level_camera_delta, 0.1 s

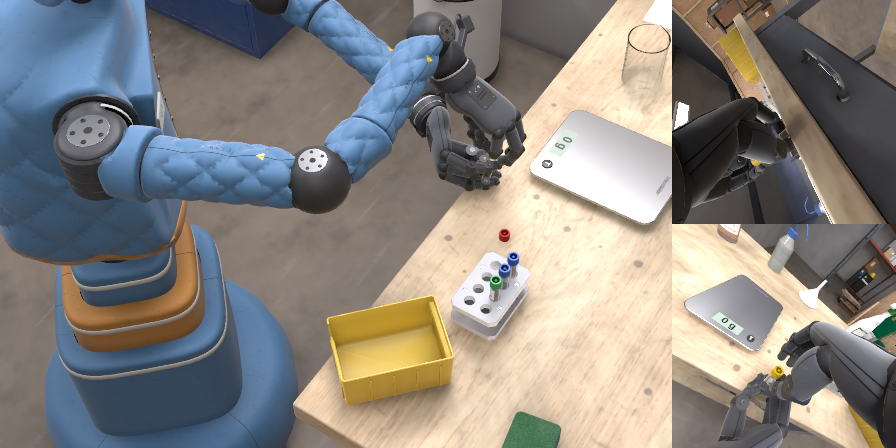R 152 1321 1190, 0 100 0, 80 0 -60, 34, tips 17 21 123, 26 72 124, 6 72 124, -13 40 67. L 157 1388 1195, 92 10 -38, 38 1 93, 0, tips 25 -49 120, 25 -60 123, 6 -31 88, -14 -59 121. Camera 1409, -6 78 62, 100 7 0

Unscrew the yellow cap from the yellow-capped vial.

R500495501500508500501t500500500i500499500r500500500 L500500500500500500501t501491496i499511496m500493510r501509496
